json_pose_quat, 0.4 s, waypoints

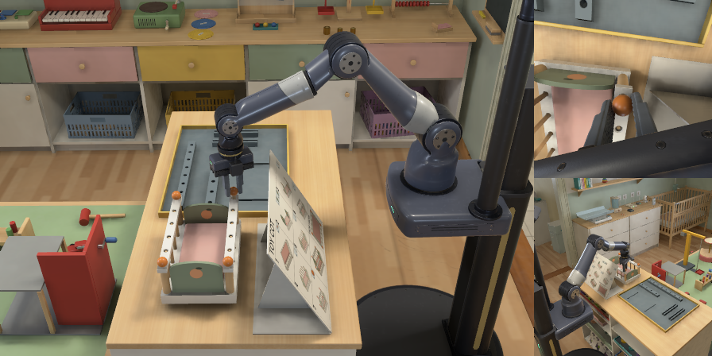R 627 85 163, 0 0 -100, -93 -38 0, 25. Base. Camera 532 1481 1196, 0 -81 -58, -100 1 -2
{"arm": {"position": [0.627, 0.085, 0.163], "rotation": [0.001, 0.830, -0.557, -0.001], "gripper": 0.025}, "base": [0.000, 0.000, 0.000]}

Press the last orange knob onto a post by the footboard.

{"arm": {"position": [0.627, 0.085, 0.153], "gripper": 0.000}}
